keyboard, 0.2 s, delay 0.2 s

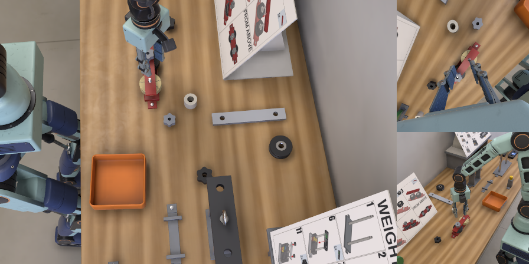R -103 1079 649, 1 100 -1, -57 0 -82, 43. Base. Camera 1183, 1 92 39, 100 -1 0

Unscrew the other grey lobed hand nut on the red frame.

> a6 f10 w16 e17
